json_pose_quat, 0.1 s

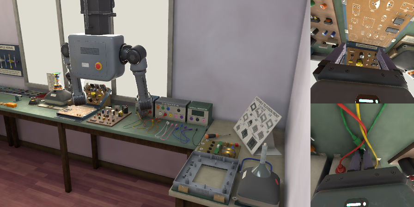R 500 -65 17, 36 15 -92, -40 92 0, 13. L 337 439 184, 39 -1 -92, 2 100 0, 94. Base. Camera -1500 -1006 887, 87 36 -33, 38 -92 0
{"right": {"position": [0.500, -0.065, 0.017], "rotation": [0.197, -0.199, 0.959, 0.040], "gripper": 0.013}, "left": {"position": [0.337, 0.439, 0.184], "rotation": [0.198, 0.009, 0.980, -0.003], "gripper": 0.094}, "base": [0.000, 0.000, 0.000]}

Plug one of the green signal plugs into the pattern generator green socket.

{"right": {"gripper": 0.000}}
